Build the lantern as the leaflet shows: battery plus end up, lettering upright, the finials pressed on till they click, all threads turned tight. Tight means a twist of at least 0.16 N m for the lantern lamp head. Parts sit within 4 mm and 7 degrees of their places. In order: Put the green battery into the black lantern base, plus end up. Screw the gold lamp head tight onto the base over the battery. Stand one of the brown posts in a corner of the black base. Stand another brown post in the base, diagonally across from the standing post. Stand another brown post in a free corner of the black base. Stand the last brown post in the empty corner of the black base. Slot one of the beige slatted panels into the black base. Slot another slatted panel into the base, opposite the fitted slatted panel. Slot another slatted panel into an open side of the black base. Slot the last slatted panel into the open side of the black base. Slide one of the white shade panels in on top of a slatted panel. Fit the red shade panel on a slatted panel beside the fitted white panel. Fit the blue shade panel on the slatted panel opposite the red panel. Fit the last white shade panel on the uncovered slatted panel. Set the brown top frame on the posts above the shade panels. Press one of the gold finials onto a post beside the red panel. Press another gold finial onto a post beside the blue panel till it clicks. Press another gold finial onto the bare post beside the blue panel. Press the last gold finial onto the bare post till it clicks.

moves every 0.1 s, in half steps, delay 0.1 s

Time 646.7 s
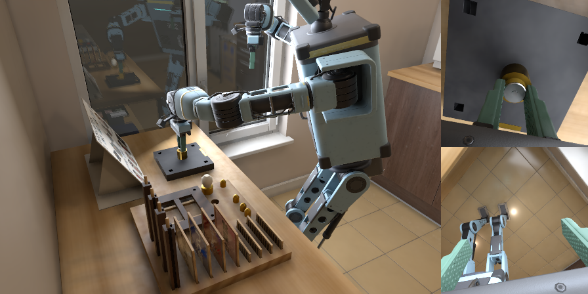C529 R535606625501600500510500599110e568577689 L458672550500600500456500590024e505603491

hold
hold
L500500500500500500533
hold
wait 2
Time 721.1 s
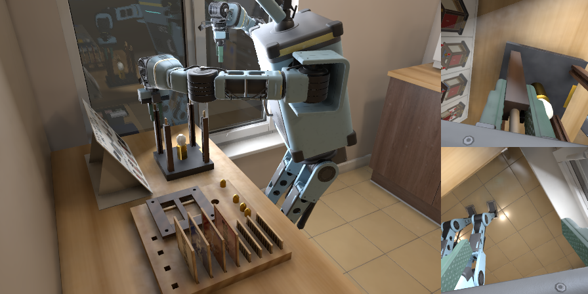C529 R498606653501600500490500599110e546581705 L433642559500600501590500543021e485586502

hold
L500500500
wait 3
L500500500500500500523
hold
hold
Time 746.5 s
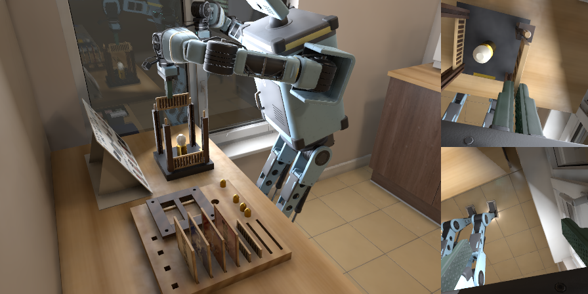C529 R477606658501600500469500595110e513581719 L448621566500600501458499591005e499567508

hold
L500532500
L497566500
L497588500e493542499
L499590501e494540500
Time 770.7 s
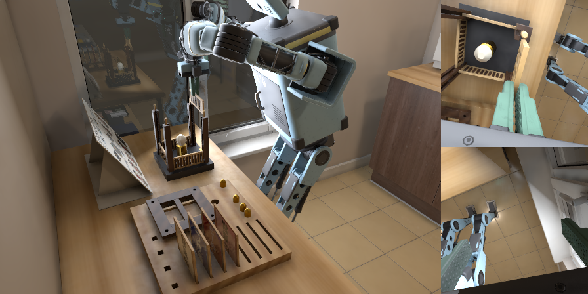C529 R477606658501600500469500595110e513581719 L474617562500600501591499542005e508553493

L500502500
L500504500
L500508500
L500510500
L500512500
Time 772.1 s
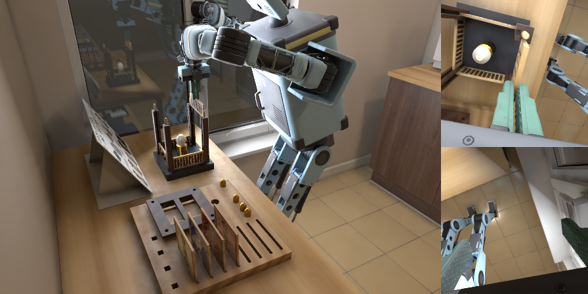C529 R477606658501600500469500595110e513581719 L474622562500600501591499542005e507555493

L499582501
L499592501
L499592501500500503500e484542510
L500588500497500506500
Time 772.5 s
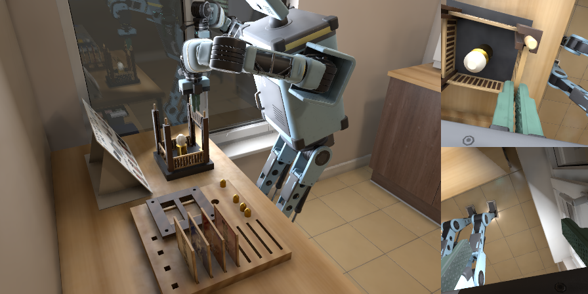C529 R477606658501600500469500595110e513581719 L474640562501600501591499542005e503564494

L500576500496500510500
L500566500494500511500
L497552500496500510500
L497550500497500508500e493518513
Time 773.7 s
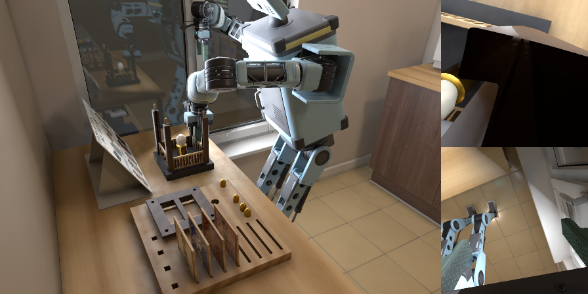C529 R477606658501600500469500595110e513581719 L474670562492600497590509543005e499578499

hold
hold
hold
L501498499
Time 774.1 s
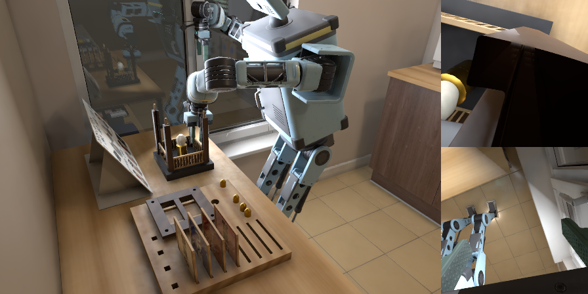C529 R477606658501600500469500595110e513581719 L474670562491600497590509543028e499578500

L507472501
L511440506
L508414506e510444490
L504402501e514440486
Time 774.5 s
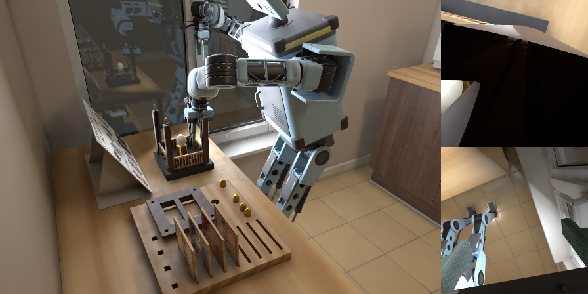C529 R477606658501600500469500595110e513581719 L475661563491600496590510542028e500571498

L490404487e519446479
L473414470501500499500e522456471
L457448439e523480452
L446482408501500496500e523502441
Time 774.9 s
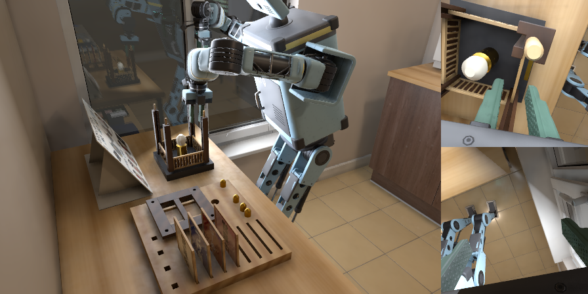C529 R477606659501600500469500595110e513581719 L472642558491600497590509542028e505562491

L460500385
L483502374500498497500
L508500374
L522500374500498497500e566502410
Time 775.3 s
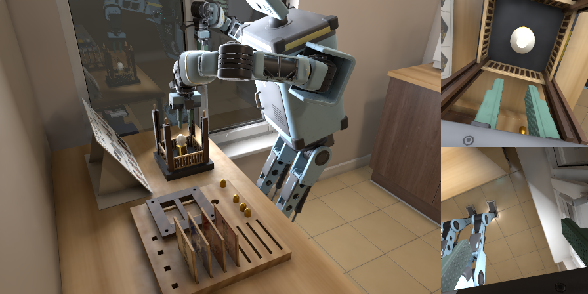C529 R477606658501600500469500595110e513581719 L465641533494600498590507543028e514564473

L532502376e574496416
L538502376500500497500e580504419
L542500380500500497500e584508426
L544502379e590510432
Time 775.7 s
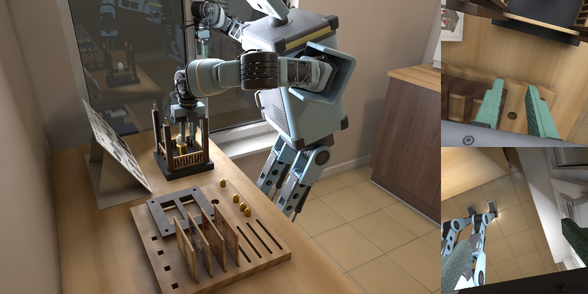C529 R477606658501600500469500595110e513581719 L472642507495600498590505543028e531565456

L544500379501498499500e588514441
L544504379501498496500e591518447
L544502379e585518458
L544498379500500497500e588518464
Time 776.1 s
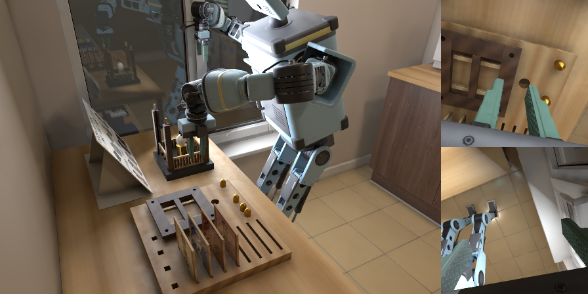C529 R477606658501600500469500595110e513581719 L481642481496600500590503544028e551568444

L546504379e581522471
L544500379500498497500e577520478
L542500380e564518485
L542500380500500497500
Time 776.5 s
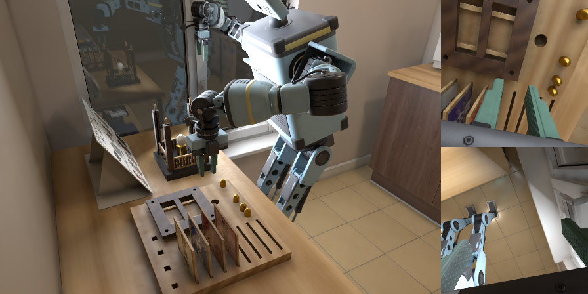C529 R477606658501600500469500595110e513581719 L491642455498600500589502545028e568573439

L544502382500500497500
L542500386500498497500
L535500407
L525502431
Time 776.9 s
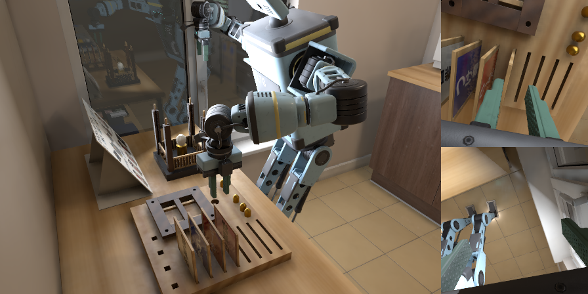C529 R477606658501600500469500595110e513581719 L499642432499600501589500545028e575576438

L513502462499500499500
L504500487
hold
hold
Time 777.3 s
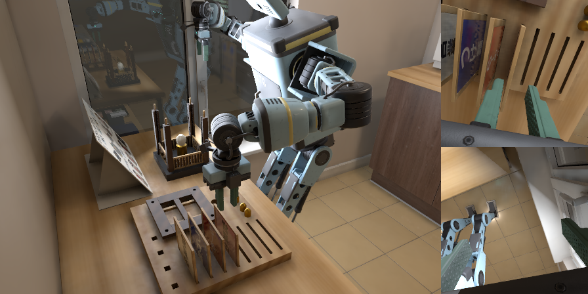C529 R477606658501600500469500595110e513581719 L503642423500600501589500545028e577577438

L496532499500502500497e489500500
L493562496500502500497e480508500
L496570496500502500500
L499556499
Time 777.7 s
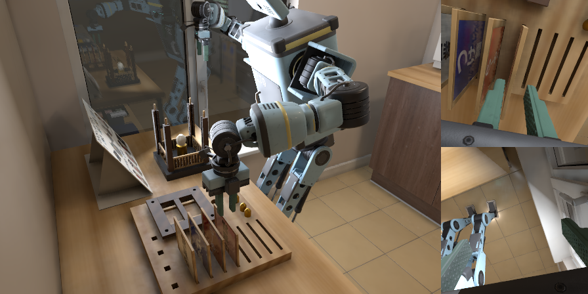C529 R477606658501600500469500595110e513581719 L502649422500600501589500545025e575578438

L500532500
L500510500500500500500
L500500500
hold
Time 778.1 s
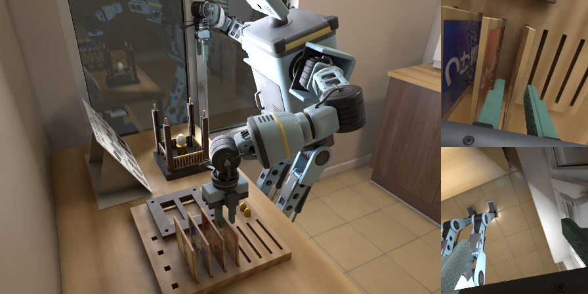C529 R477606658501600500469500595110e513581719 L502657422500600501590500544025e574580438

L500500500500500500475
L500500500
hold
hold
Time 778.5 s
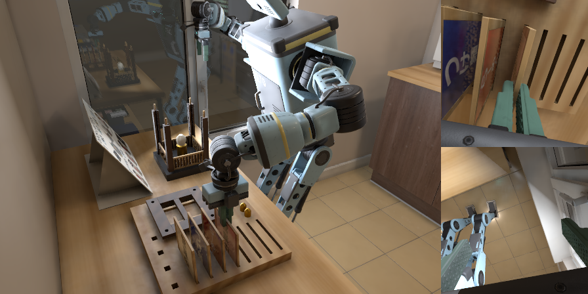C529 R477606658501600500469500595110e513581719 L502657422500600501590499544005e574580438

L500496500
L500478503
L503452506
L501418510500498500500
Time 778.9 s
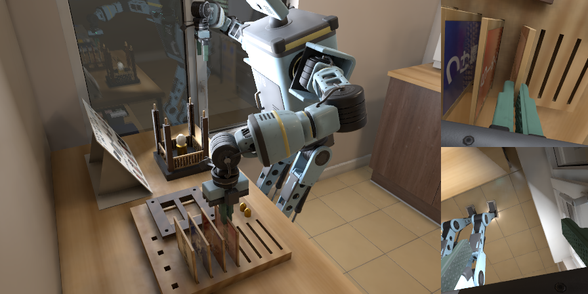C529 R477606658501600500469500595110e513581719 L502652423500600501590499544005e575579438

L498394518500494500500
L491388542500486500500
L485400568500476500500
L479414590500470500500
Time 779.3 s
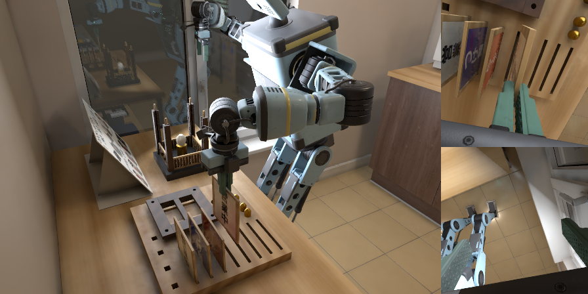C529 R477606658501600500469500595110e513581719 L500629432500600500585500553005e577575438

L478428600501466499500
L475434606501464499500e467462507
L474434607500464500500e460456514
L475434609500464500500e455454517
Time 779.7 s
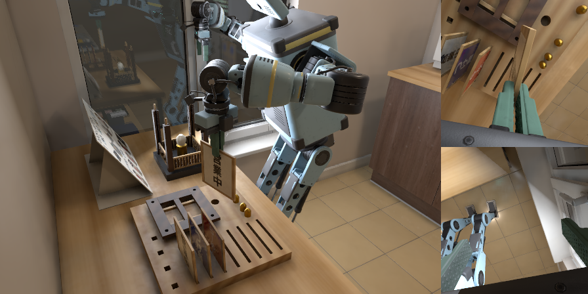C529 R477606658501600500469500595110e513581719 L495614454500600500568500573005e570567440

L475436609503464500500e450452521
L476438607503464500500e449450525
L475438609501462501500e446448531
L475444611500462500500e446444536
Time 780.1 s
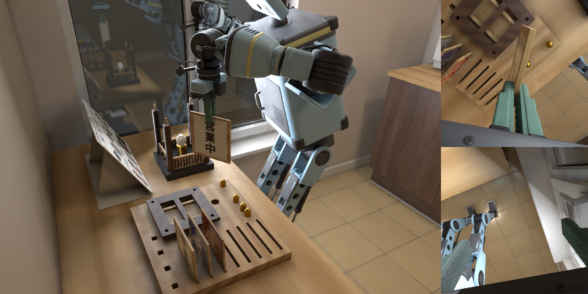C529 R477606658501600500469500595110e513581719 L491602474500600501549499587005e562559443

L475454614500462500500e440444545
L472464620501462501500e434446553
L472474623501462501500e436452557
L473478624501462501500e436452566
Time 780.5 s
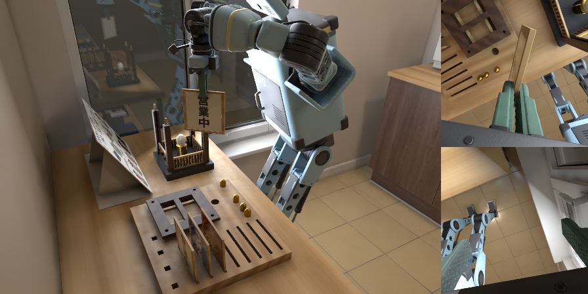C529 R477606658501600500469500595110e513581719 L485592503500600500519500598005e546544456

L472488623501462501500e436454574
L472492623501464501500e438458580
L472496626503464500500e437466587
L472502623503464500500e443472590
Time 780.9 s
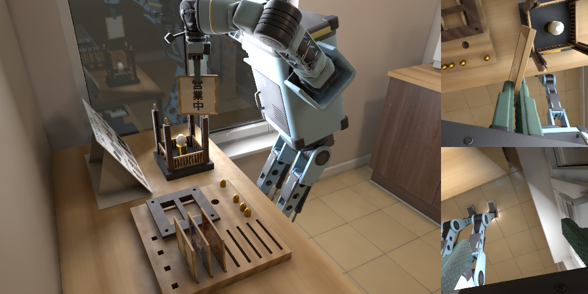C529 R477606658501600500469500595110e513581719 L479590529500600501492499600005e532535473

L471500624500464500500
L473500621500464500500
L475502614501466501500e459488599
L479500590501474501500e475490580
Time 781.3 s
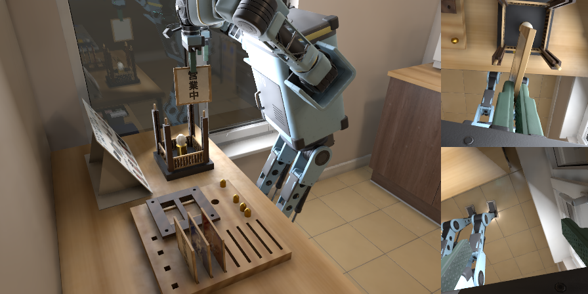C529 R477606659501600500469500595110e513581719 L473590556501600501466499594005e521531495

L487498564501482501500
L493498532501490501500
hold
hold
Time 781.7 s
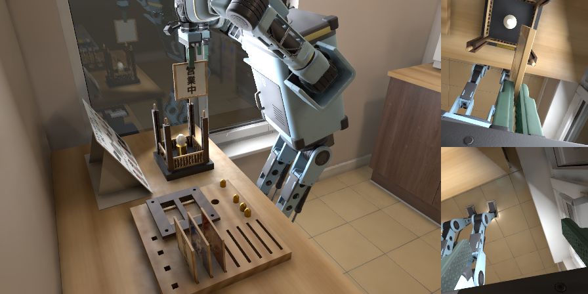C529 R477606659501600500469500595110e513581719 L471590564500600501458499591005e518531503

hold
L472500505
L440502511
L419504512
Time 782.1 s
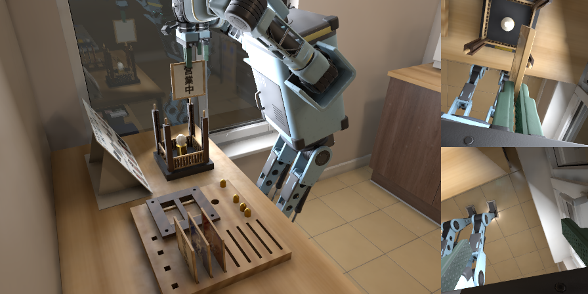C529 R477606658501600500469500595110e513581719 L465590565500600502458499591005e515533507

L416506512
L438518508e471530548
L463530505
L483536503
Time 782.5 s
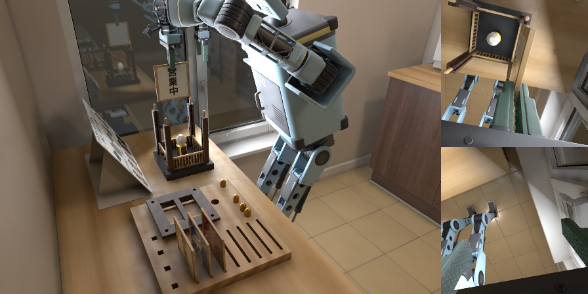C529 R477606659501600500469500595110e512581719 L451594567501600501458499591005e509541516

L494532500
L499522499
hold
hold
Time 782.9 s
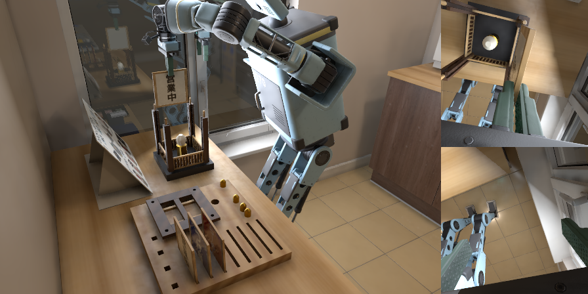C529 R477606658501600500469500595110e513581719 L450599567500600501458499591005e508543515

hold
L501500501
L503502500
L503504500
L500508500
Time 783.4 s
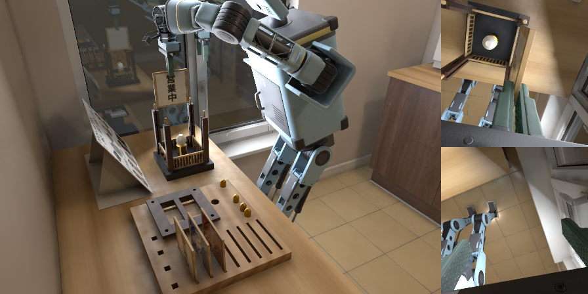C529 R477606658501600500469500595110e513581719 L451599567500600501458499591005e508542515

L500512500
L500512500
L499510499
L499510499
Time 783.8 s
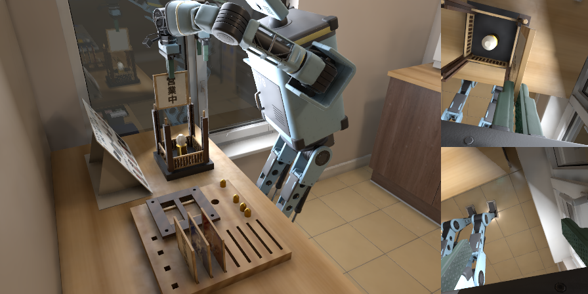C529 R477606658501600500469500595110e513581719 L451602567500600501458499591005e507543515

L500506500
hold
hold
L500528500
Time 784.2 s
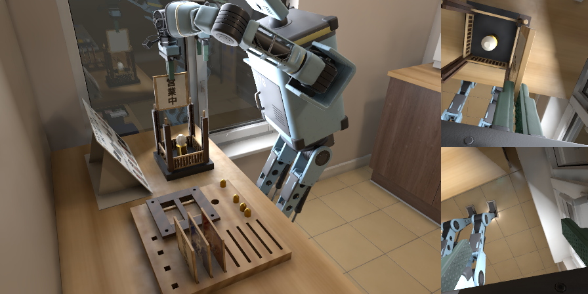C529 R477606658501600500469500595110e513581719 L451602567500600501458499591005e507544514

L500558500e493514496
L500576500
L499576501
L499584501
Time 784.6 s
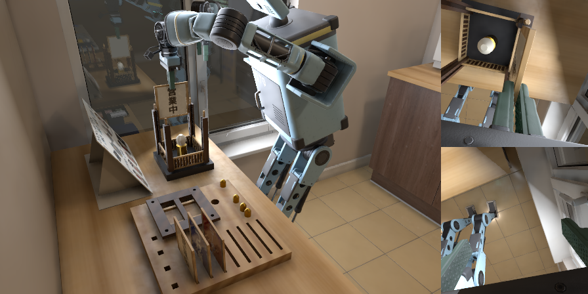C529 R477606658501600500469500595110e513581719 L451617567500600501458499591005e504549513

L499578501
L500570500e489526503
L500562500
L500548500
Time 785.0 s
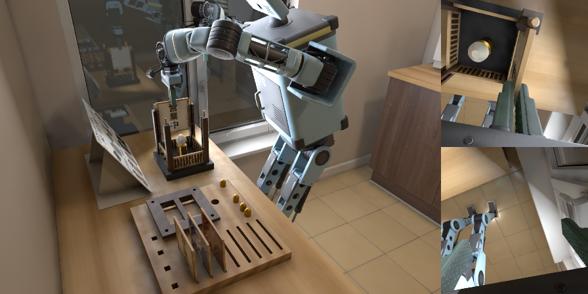C529 R477606658501600500469500595110e513581719 L451633567500600502458499591005e502556513

L500534500
L500518500
hold
hold
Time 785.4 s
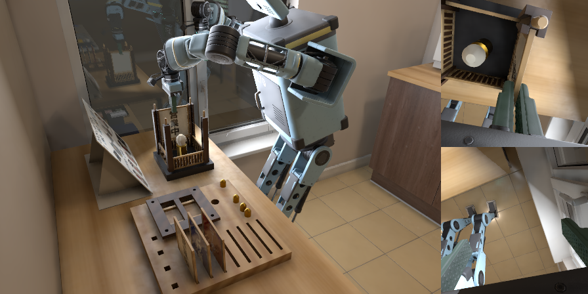C529 R477606658501600500469500595110e513581719 L451637567500600502458499591005e501558513

L500502500499500501521
hold
L500500500500500500500
hold
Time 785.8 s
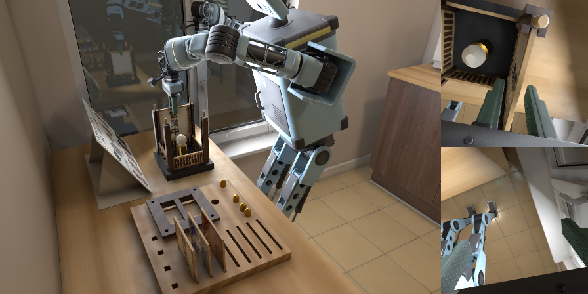C529 R477606658501600500469500595110e513581719 L451637568500600501458499591026e501558514

L500478500
L500444500
L504422479500506500500e519456482
L515424444500518500500
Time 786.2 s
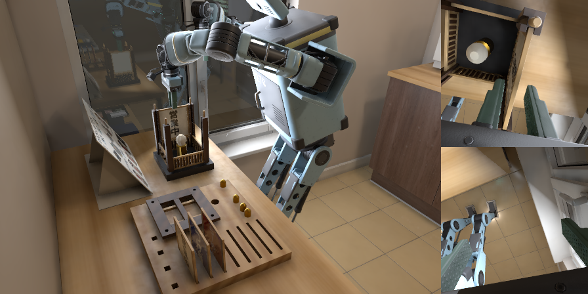C529 R477606659501600500469500595110e513581719 L451627566500600501459499591026e503553512

L525450408500526500500
L531488386499532499500
L532512379499536499500e539496394
L534520377499538499500e545502397
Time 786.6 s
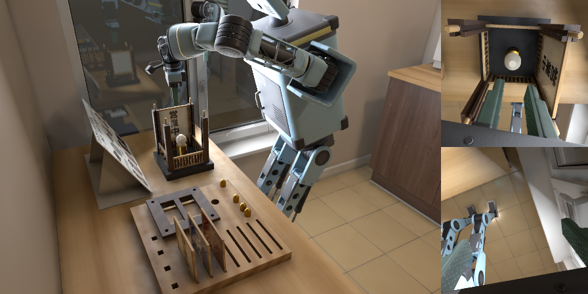C529 R477606658501600500469500595110e513581719 L457623543500600501482499598026e510549491

L535520376499536499500e550508400
L535520376499536499500e553516406
L534522374500536500500e557522410
L535524376499536499500e564524414
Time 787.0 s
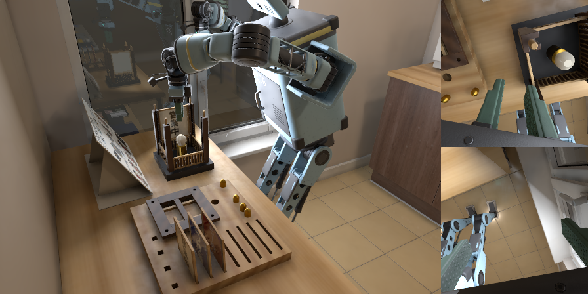C529 R477605658501600500469500595110e513580719 L465627517500600501509499600026e523551470

L537522374499538499500e566528421
L534518377499538499500e569528430
L534520374500536500500e570530437
L534518374500536500500e573524446
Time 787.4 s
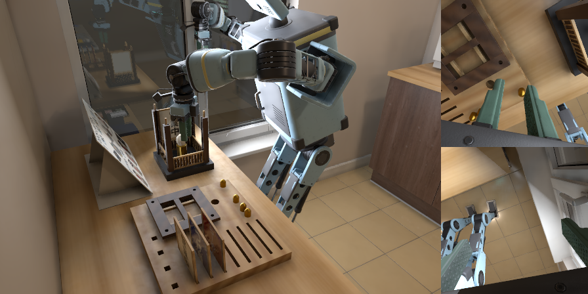C529 R477606658501600500469500595110e513581719 L472631490500600501536499593026e538558454

L535522376499538499500
L534520377499538499500
L535520376499536499500
L535520376499536499500
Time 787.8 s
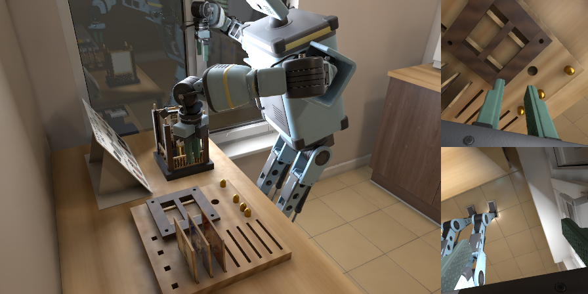C529 R477606658501600500469500595110e513581719 L480636463500600501560499580026e553565444

L535520376500538500500
L535520376500538500500
L535520379500538500500
L534520383499536499500
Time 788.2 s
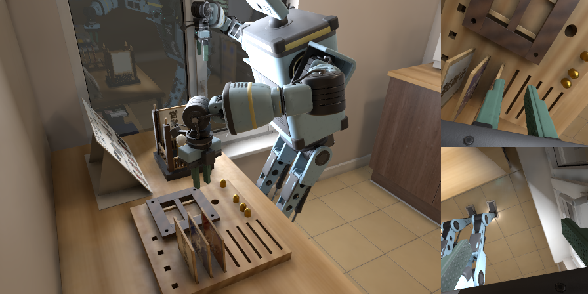C529 R477606658501600500469500595110e513581719 L487640436500600502580499560026e563572440

L529518396499532499500
L521512421499526501500
L512506452499516501500
L506504480
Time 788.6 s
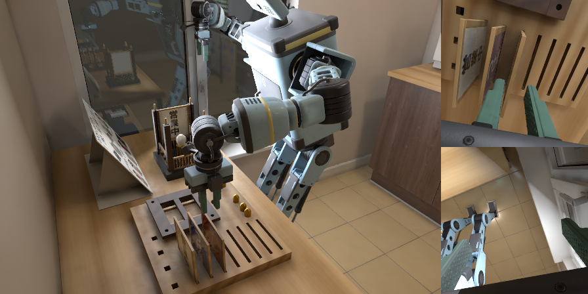C529 R477606658501600500469500595110e513581719 L492643418500600501590500544026e565576439

L500500497
hold
hold
hold
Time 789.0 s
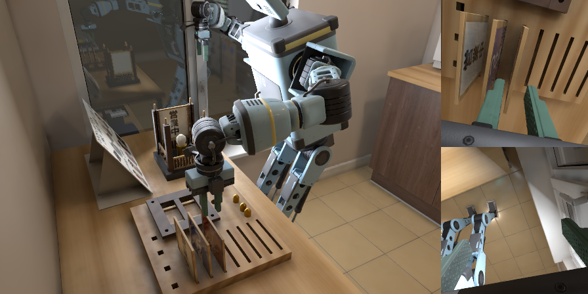C529 R477606658501600500469500595110e513581719 L492643418500600501590500544026e565576439

L500530500e496500501
L501560499
L501566499
L500554500
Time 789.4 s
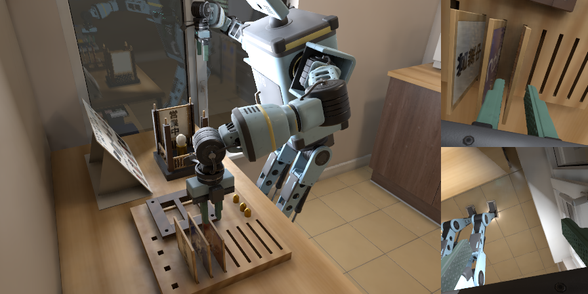C529 R477606658501600500469500595110e513581719 L493653418500600501590499544026e564578439

L500530500
L499510501
hold
hold
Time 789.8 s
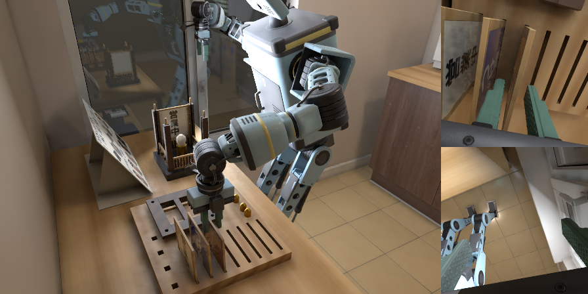C529 R477606658501600500469500595110e513581719 L493657418500600501590500544026e563579439

L500500500500500500474
hold
hold
hold
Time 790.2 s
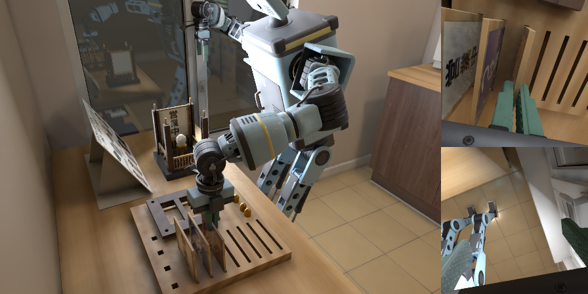C529 R477606658501600500469500595110e513581719 L493657418500600501590499544005e563579439

L499496499
L501476501
L504450504
L503416511
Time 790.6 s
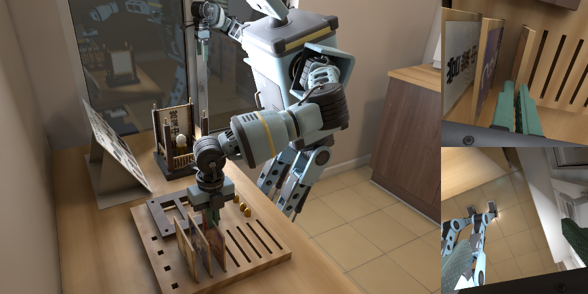C529 R477606658501600500469500595110e513581719 L493653418501600501590499544005e563579439

L498394521e518462502
L491396551
L485414582
L481436603
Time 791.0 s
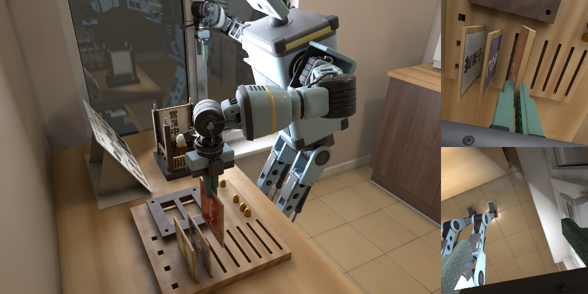C529 R477606658501600500469500595110e513581719 L492631429500600500590500544005e568571439

L478448614
L479456619e479468510
L480458620e469464514
L478458620e462466518
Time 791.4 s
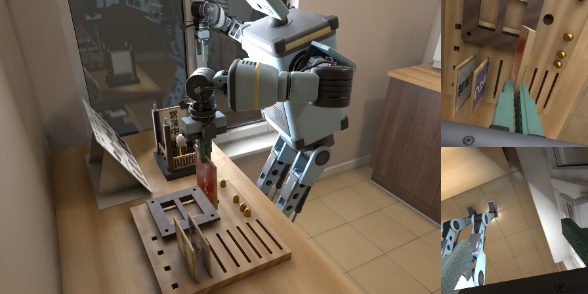C529 R477606658501600500469500595110e513581719 L487620454500600500590500544005e563565441

L476458621501502501500e455466522
L478458620e450464526
L479458621e443460533
L478458620e443456539
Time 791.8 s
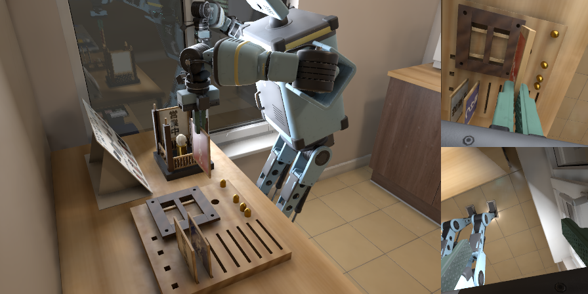C529 R477606658501600500469500595110e513581719 L482611480500600500590500543005e552557447

L478456617e442454546
L479460619e437458553
L478458620e437460559
L478458620501502501500e441458566
